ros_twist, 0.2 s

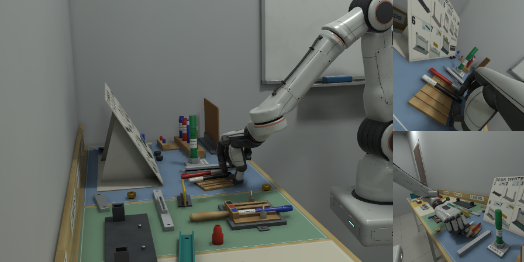R 505 -64 7, 9 -26 -96, 32 -91 28, 13, tips 24 42 154, 25 91 156, 9 62 106, -14 57 93, -30 55 84. Base. Camera 683 1458 483, -5 -98 -21, -100 6 -3

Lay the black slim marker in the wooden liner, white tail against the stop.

twist: {linear: {x: -0.003, y: 0.001, z: -0.011}, angular: {x: 0.00, y: 0.00, z: 0.00}}
gripper: {position: 0.012}
thumb: {thumb_x: 0.000, thumb_y: 0.000, thumb_z: 0.000}
index: {index_x: 0.000, index_y: 0.000, index_z: 0.000}
middle: {middle_x: 0.000, middle_y: 0.000, middle_z: 0.000}
ring: {ring_x: 0.000, ring_y: 0.000, ring_z: 0.000}
little: {little_x: 0.000, little_y: 0.000, little_z: 0.000}
cmd_vel: {linear: {x: 0.000, y: 0.000}, angular: {z: 0.00}}
